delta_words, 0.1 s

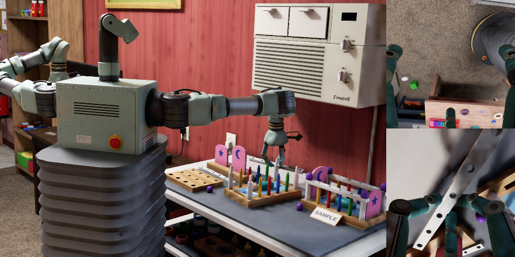R 350 583 1916, 7 99 10, -62 12 -78, 23, tips 0 -22 146, 16 9 146, -15 10 145. L -530 381 1969, 0 100 0, 97 0 -26, 142, tips 0 82 147, 71 -41 147, -71 -41 147. Base. Camera 669, 1 23 97, 100 -2 0

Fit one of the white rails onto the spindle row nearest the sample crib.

R right 3 up 54 near 42 tipaway 1 ccw 11 tipleft 3 close 15t500507497i495493497m503497499 L right 0 tipaway 0 B500500500
